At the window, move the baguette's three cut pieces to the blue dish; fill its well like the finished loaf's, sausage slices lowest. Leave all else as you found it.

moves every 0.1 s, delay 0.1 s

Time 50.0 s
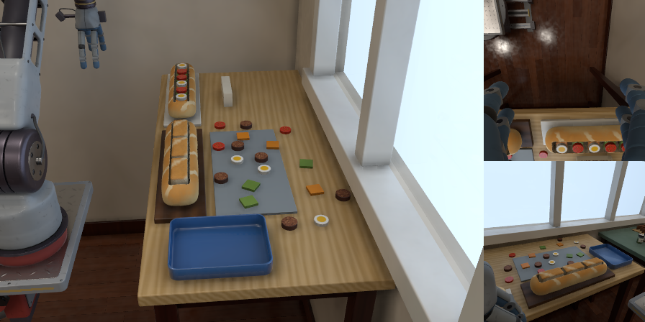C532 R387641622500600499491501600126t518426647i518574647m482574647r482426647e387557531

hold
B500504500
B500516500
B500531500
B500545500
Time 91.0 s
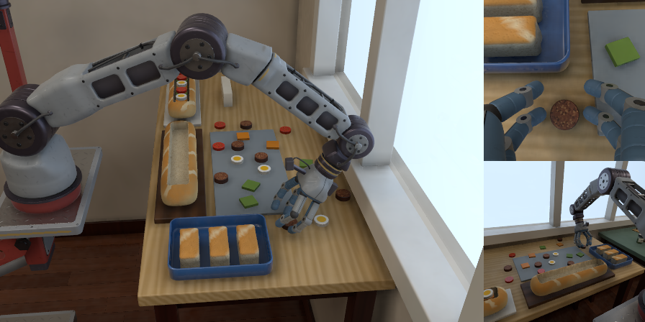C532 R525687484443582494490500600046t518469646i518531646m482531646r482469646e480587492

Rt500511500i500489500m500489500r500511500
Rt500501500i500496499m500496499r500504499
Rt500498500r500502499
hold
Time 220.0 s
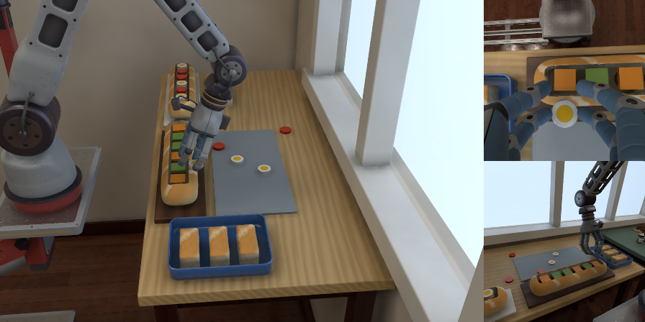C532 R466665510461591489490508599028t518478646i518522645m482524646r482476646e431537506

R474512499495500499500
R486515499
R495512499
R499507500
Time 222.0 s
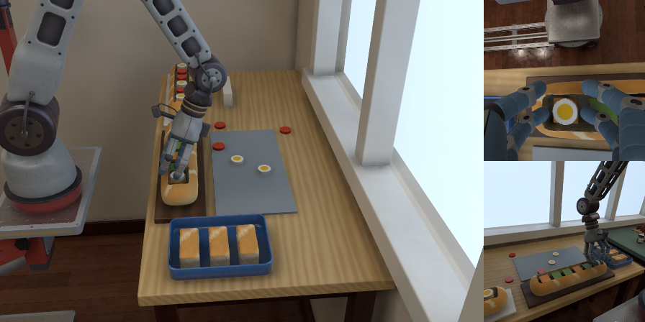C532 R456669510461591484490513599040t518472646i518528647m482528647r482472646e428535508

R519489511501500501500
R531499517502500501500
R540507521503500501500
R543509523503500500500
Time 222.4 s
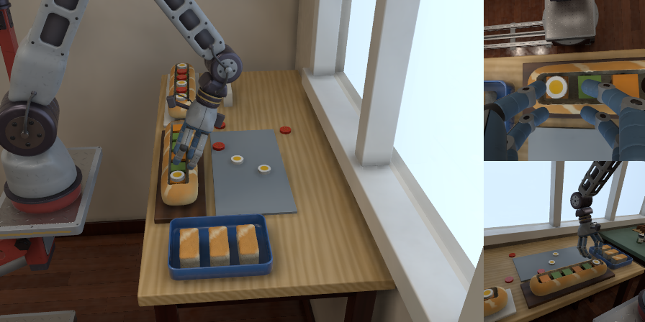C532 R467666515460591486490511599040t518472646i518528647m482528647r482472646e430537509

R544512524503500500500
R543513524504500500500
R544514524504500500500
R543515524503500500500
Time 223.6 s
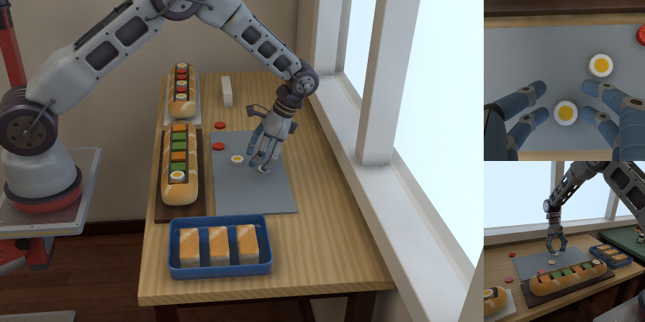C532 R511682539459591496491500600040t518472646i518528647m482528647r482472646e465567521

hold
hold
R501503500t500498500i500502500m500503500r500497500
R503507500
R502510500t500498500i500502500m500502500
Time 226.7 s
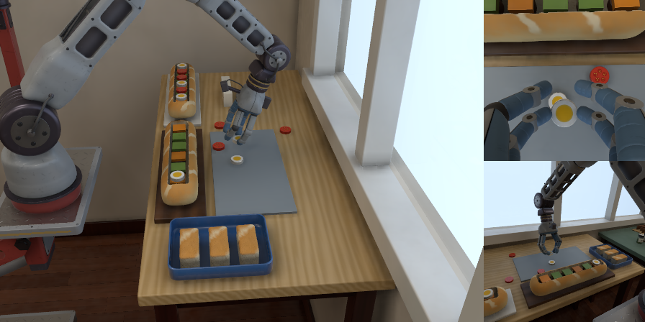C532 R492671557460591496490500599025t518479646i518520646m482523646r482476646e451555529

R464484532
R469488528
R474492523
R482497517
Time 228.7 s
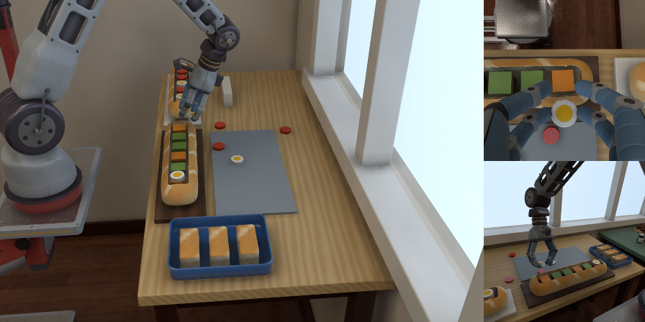C532 R460665574459591503491492599025t518479646i518520646m482523646r482476646e432543533

R476512496505500501500
R487515498
R495513499501500500500
R499507500
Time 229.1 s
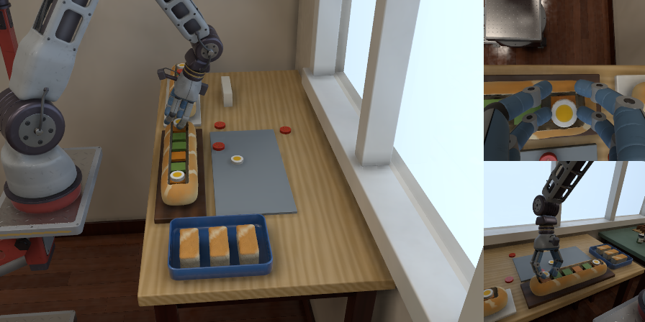C532 R451670573459591508491487599025t518479646i518520646m482523646r482476646e428541532

R500503500
hold
hold
hold
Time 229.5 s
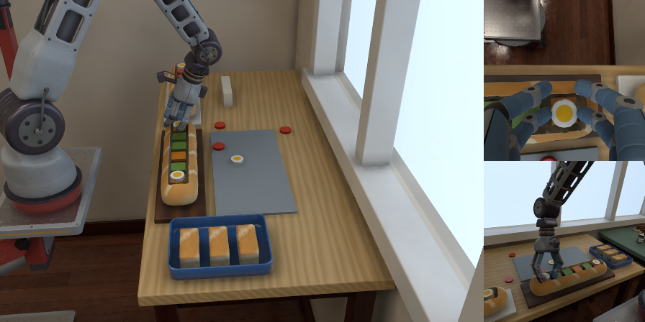C532 R451671573459591509491486599025t518479646i518520646m482523647r482476646e429542532

hold
Rm500497499
Rt500498501i500503500m500499500r500501500
Rt500495501i500506501m500503500r500498500
Rt500494501i500508501m500505500r500496500
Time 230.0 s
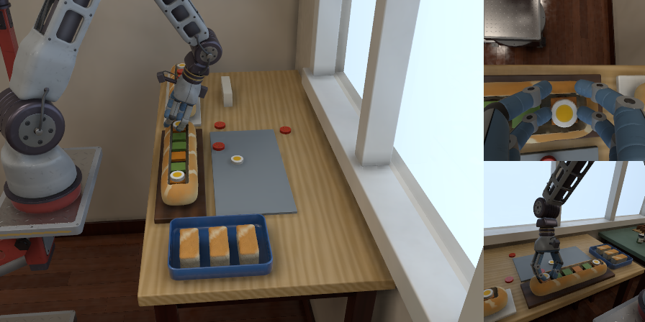C532 R451671573459591509491486599027t518478646i518521646m482523647r482476646e429542532

Rm500505500r500496500
Rm500503500
hold
Rt500499500
R500498500
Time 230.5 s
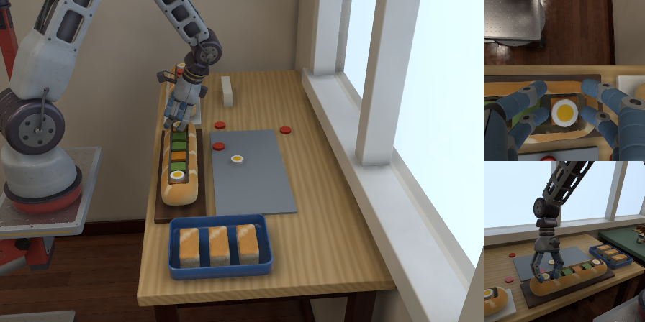C532 R451671573459591509491486599039t518473647i518528647m482528647r482472646e429542532

R500494500
R501489501500499500500
R503483503500498500500
R507483508499495500500
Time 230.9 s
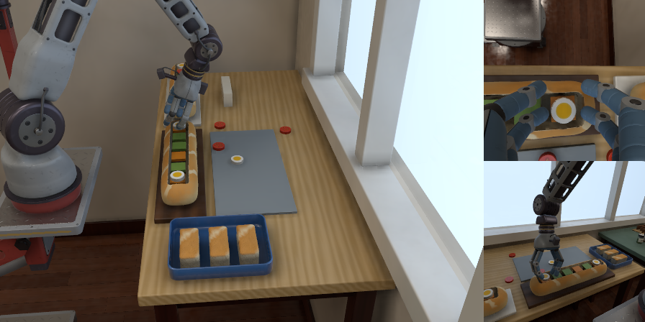C532 R451668574459591509490486598040t518472647i518528647m482528647r482472646e428541531

R515492517498490500500
R521503525497486500500
R525510529496483499500
R526514530496482499500
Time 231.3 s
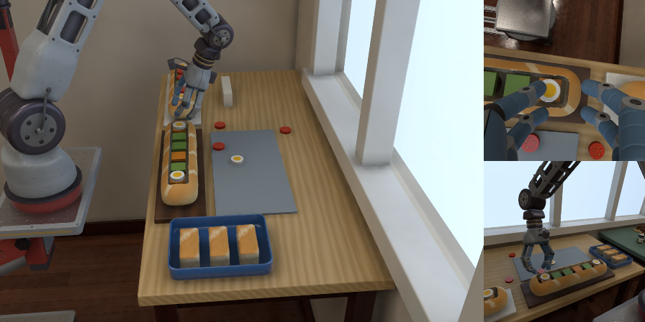C532 R458666581458591499474490596040t518472647i518528647m482528647r482472646e430544536

R527517531496482499500
R527519531497483498500
R525520530497483497500
R523520527497484498500
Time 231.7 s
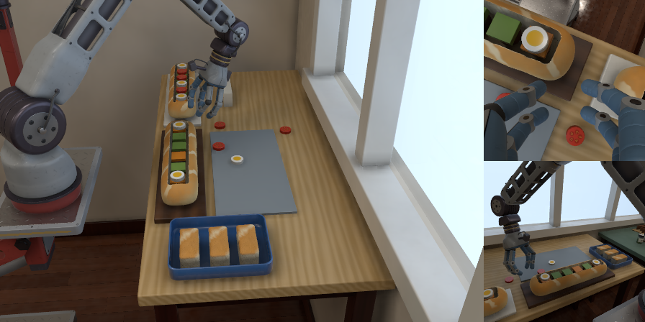C532 R470673594463591483449496586040t518472647i518528647m482528647r482472646e439558551

R519519523498487498500
R516517517499490498500
R510513511499493498500
R506510507500496499500
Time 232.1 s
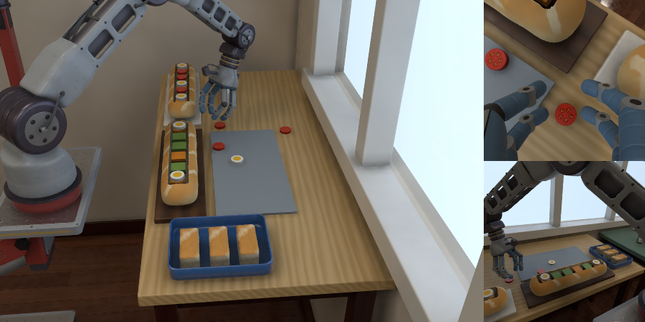C532 R479681603469591473434500575040t518472647i518528647m482528647r482472646e443572562

R502505503
hold
R500500500500500500500
hold
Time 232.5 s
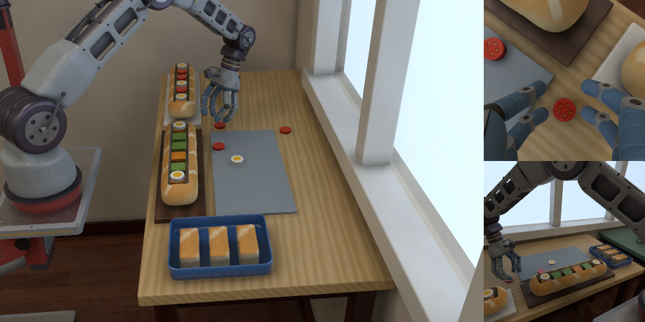C532 R480683604470591472432500573040t518472647i518528647m482528647r482472646e444575564

hold
R500507500t500498500i500503500m500502500r500498500
R501514500
R501516500t500498500m500502500r500498500
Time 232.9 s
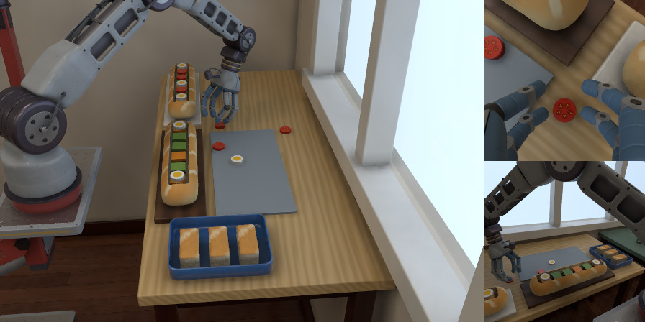C532 R480685604470591472432500573042t518471647i518529647m482529647r482471646e445575564

R500512500
R500506500
R500502500
hold
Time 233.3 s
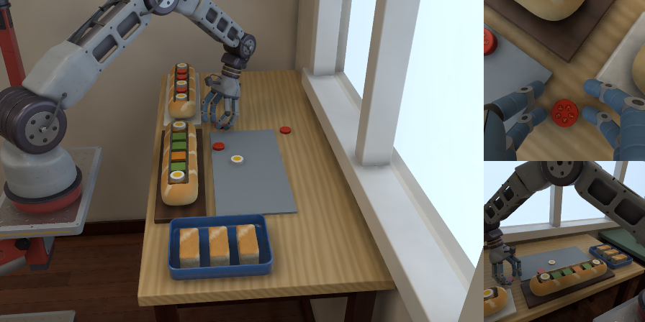C532 R480689604470591472432500573045t518470647i518531647m482530647r482470646e446578565

hold
Rt500504500i500496500m500496500r500503500
Rt500507500i500492500m500493500r500507500
Rt500510500i500489500m500490500r500510500
Rt500502500i500497500m500498500r500502500
Rt500502499i500497499m500496499r500503499
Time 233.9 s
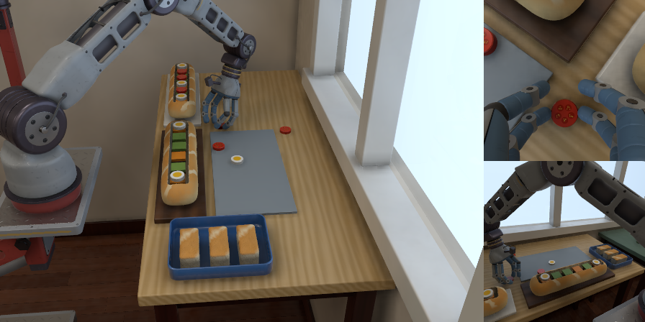C532 R480689604470591472432500573029t518478647i518523647m482524647r482476647e446578565

Ri500499499m500497499r500502499
Rt500503499i500496499m500495499r500504499
hold
Rt500502500i500498500
hold
R500497500
R500493499
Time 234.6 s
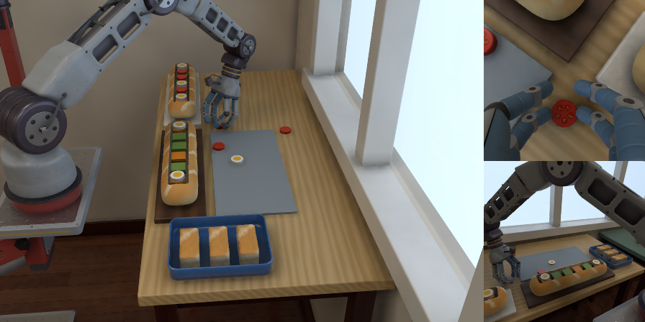C532 R480689604470591472432500573023t518480646i518519646m482522646r482476646e446578565

R499488494500502500500
R498484487500505500500
R497480479500509500500
R496478472500513500500
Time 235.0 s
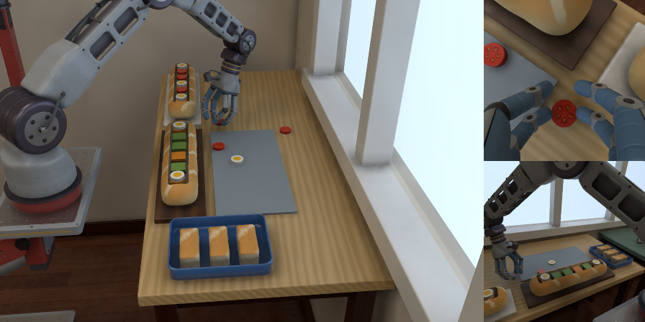C532 R479683600469591474436500577023t518480646i518519646m482522646r482476646e445574562

R495477465500516500500
R494477462500517500500
R494477460500517500500
R494478460500517501500
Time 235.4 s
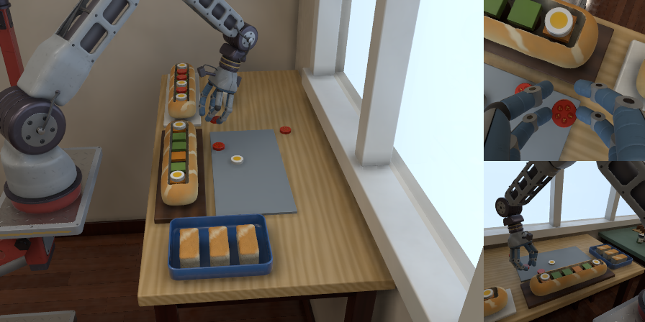C532 R477673585464592483456500590023t518480646i518519646m482522646r482477646e443560550

R495481462500517501500
R495483464499516500500
R496487469499514500500
R497491475500511500500
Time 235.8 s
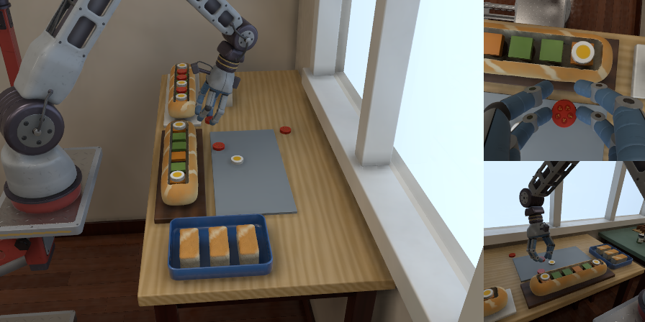C532 R474665569461592492480500598023t518480646i518519646m482522646r482477646e439549536

R498497482500507500500
R498500488500505500500
hold
hold
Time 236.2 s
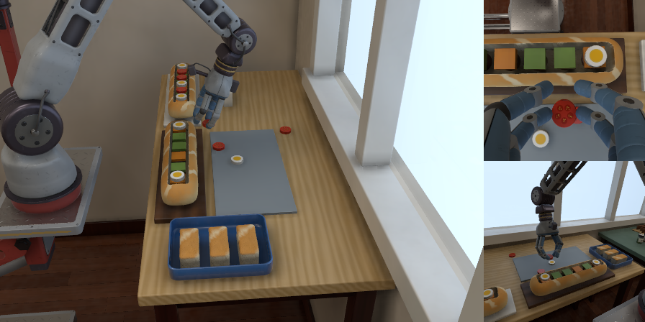C532 R473664562460592497490499600023t518480646i518519646m482522646r482477646e437545529

R500500500
hold
hold
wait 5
R494500500
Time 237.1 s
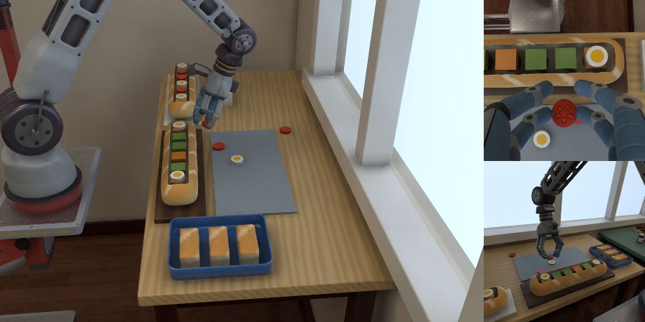C532 R473664562460592496490500599023t518480646i518519646m482522646r482477646e437545529

R486500499
R477501499
R470503498
R465505498499500501500
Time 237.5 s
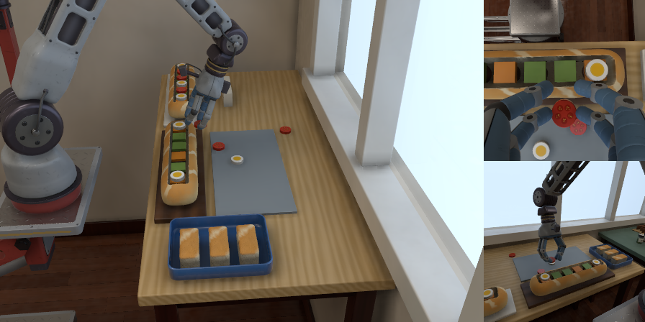C532 R465665562460592496490500599023t518480646i518519646m482522646r482477646e434543528

R465509498
R474513499500501500500
R486515499
R495512499
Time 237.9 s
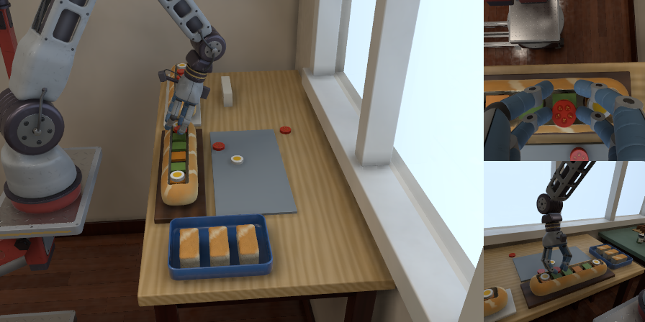C532 R453669561460591496491500600023t518480646i518519646m482522646r482477646e428540529

R498507500
R500504500
hold
hold
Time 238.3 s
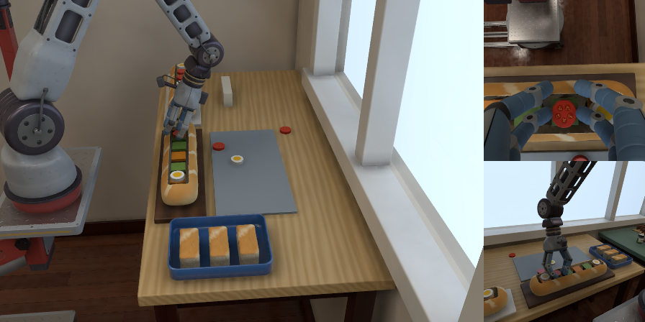C532 R452672561460591496491500600023t518480646i518519646m482522646r482477646e429541530

hold
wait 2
Rt500497501i500503500m500501500r500501500
Rt500494500i500507500m500504500r500497500
Rt500492500i500508500m500506500r500495500
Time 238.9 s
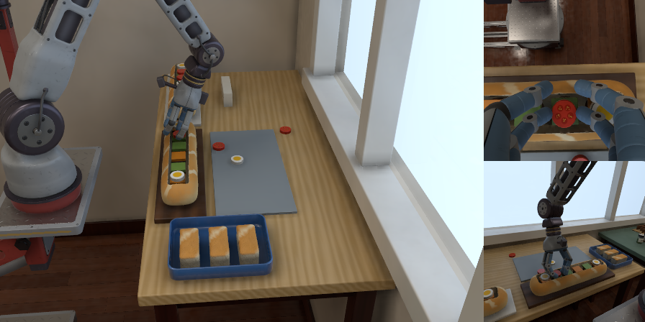C532 R452672561460591496491500600026t518479646i518520646m482522646r482477646e429541530

Rt500494500
hold
R500498500
R500495500
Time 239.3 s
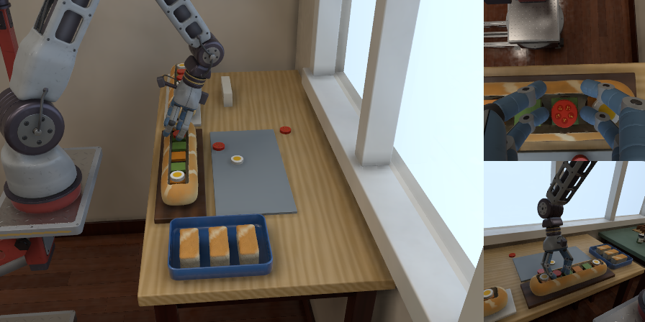C532 R452672561460591496491500600039t518472646i518527646m482527646r482472646e429541530

R501490501
R504485502
R511485504
R524493507
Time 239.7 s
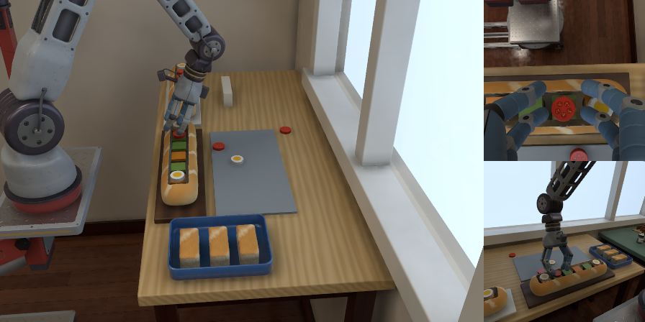C532 R453667562460591496491500600040t518472646i518528646m482528646r482472646e427540529

R533503510
R537512512
R536517512
R533522511
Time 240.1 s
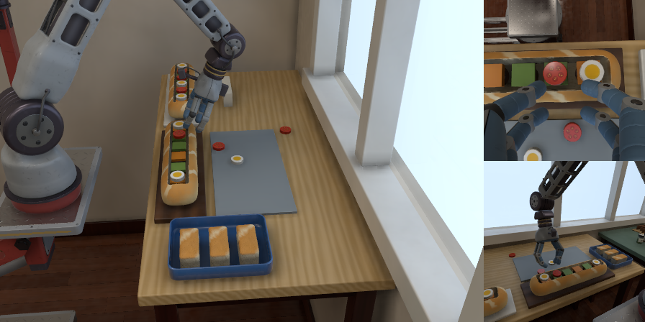C532 R468669566459591496491500600040t518472646i518528646m482528646r482472646e435545531

R528524509
R520524506
R512521504
R506516502
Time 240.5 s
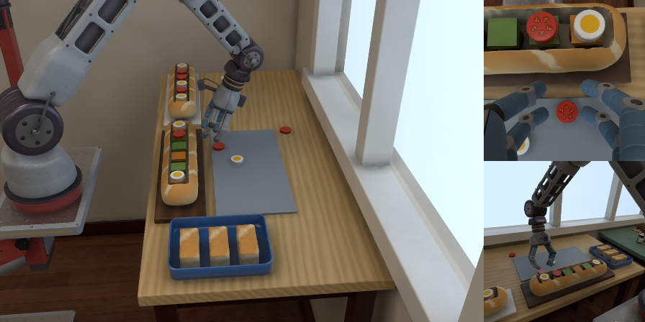C532 R478679570459591496491500600040t518472646i518528646m482528646r482472646e446555537

R502510500
R500505500
hold
hold
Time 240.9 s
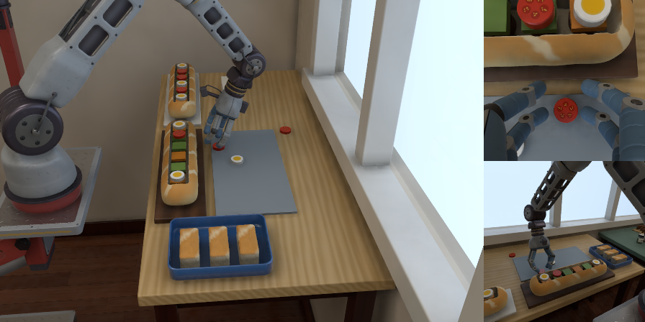C532 R479683570459591496491500600040t518472646i518528646m482528646r482472646e449558538

R500503500t500498500i500502500m500502500r500498500
R500506501i500503500m500503500
R500509501
R500510500
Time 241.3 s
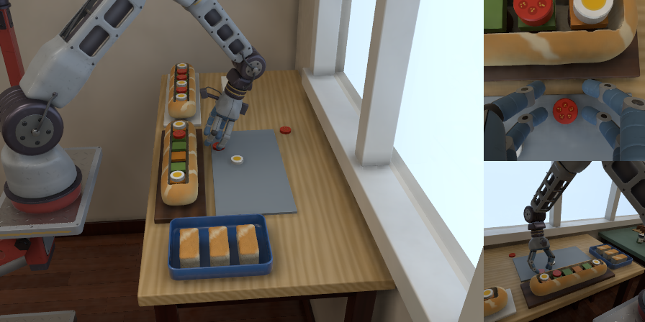C532 R479685570460591496491500600043t518470646i518529646m482530647r482470646e449559539

R500507500
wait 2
R500500500
Rt500501500i500499500m500498500r500501500
R500500500500499500500t500505500i500496500m500495500r500505500
